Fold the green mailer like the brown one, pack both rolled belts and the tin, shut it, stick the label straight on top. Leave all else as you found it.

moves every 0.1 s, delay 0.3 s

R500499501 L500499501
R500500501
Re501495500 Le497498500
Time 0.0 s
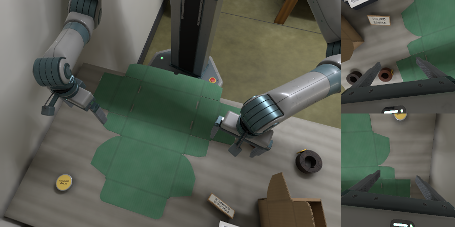C567 R426691331500600500412500547128e426653411 L550689301500600500412500547128e621627348

Re501492501 L499499502e497495501
Re502488503 Le496492502
Re502485503 L500500502e496490503
Re502482504 Le496488504
Re502481504 Le496486504
Re503481504 Le495486503
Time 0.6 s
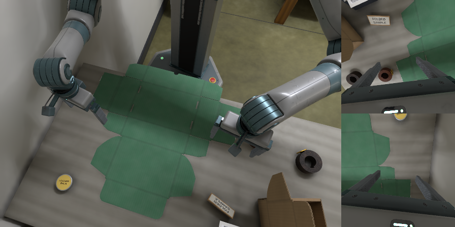C567 R426691331500600500412500547128e426651412 L550689301500600500412500547128e621625349

Re503482503 Le495488503
Re502484502 L499498502e495490503
R499498502e502488501 Le496492502
Re501492500
hold
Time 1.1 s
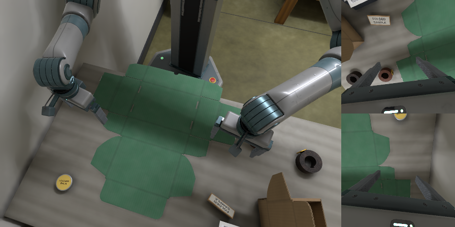C567 R426692331500600501412500547128e427643414 L550689301500600500412500547128e620619351

R500499501
hold
hold
L500498501
hold
B497502502
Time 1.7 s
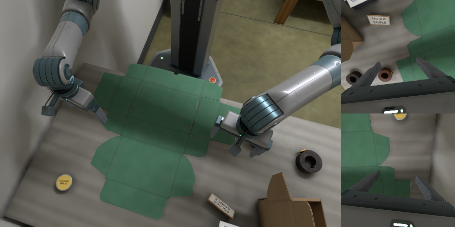C567 R426691331500600500412500547128e428640415 L550689301500600500412500547128e619617351

B488507510
B475514521
B462521531
B453526538
B450528541
B452526539
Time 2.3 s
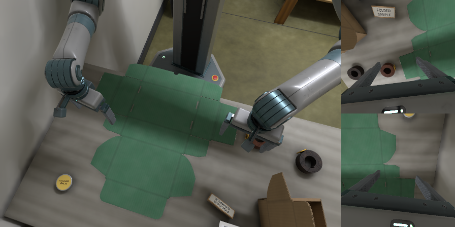C567 R437692331501600501410500543128e434640415 L562689306501600501410500543128e627617357

B460522533
B471516525
B485508514
hold
hold
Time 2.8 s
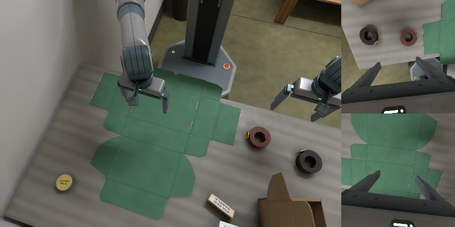C567 R481691339499600500405499531128e465640420 L608689331499600500405499531128e664617389

hold
hold
hold
hold
hold
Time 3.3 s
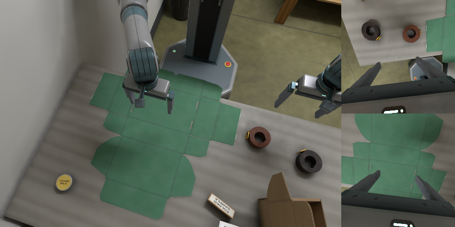C567 R482692338500600501404500529128e469640421 L610689332500600501404500529128e668617395

hold
hold
hold
hold
R497499502499500500470 L496499500499500500468
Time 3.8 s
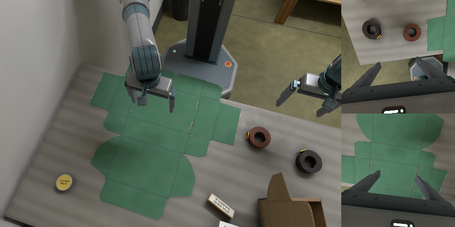C567 R484691339500600500404500529128e469640421 L611689333500600500404500529128e669617395

R484502502497500501500 L477503493497500501500
R467505503494500502460 L454507485494500502460
R455508503492500502471 L436510479492500503468
R451508504492500502466 L431510477491500502462
R452508503492500502500 L431510477490500503500
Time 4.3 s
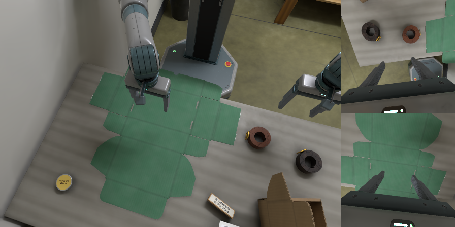C567 R481692339499600498404500529083e468641422 L607690331499600498404500529081e668618394

R454508504491500503474 L433510477490500503466
R453507503491500503500 L434510478490500503500
R452508504491500503487 L433510478490500503500
R449508503491500503500 L432510477490500503500
R447509504490501503500 L432510477490500503500
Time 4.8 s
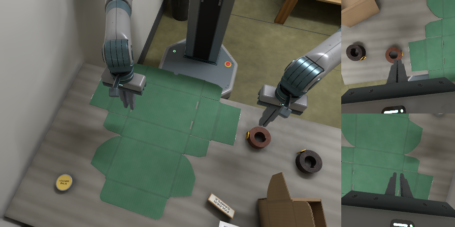C567 R460696339496599486404500529014e457644432 L578695320495599485404500529000e648629387

R444509504489501503500 L432509477490500503500
R446508504490500503500 L437509479490501503500
R461505503493500503500 L456505486
L479502493496500501500
hold
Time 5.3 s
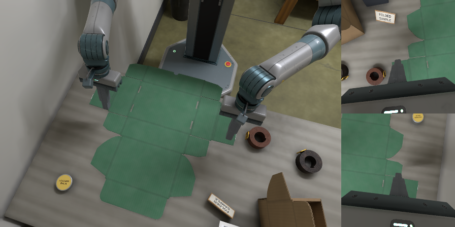C567 R437700340491596472405500530000e445647443 L548700310491596472404500529000e623635382

hold
hold
hold
hold
L500498502
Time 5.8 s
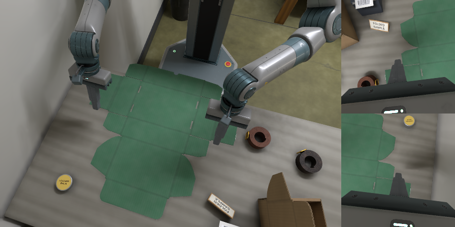C567 R430701341490594467405500530000e441647448 L540701306490594467404500530000e614636381

R500498502 L500498502
hold
hold
hold
hold
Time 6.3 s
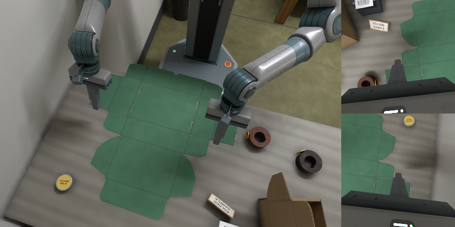C567 R430701341490594468405500530000e441647448 L540701307490594467404500530000e614637381

Re509503497
Re519507495
Re528510494
Re532510492
R501499501500500500500e530508492
Re520505494
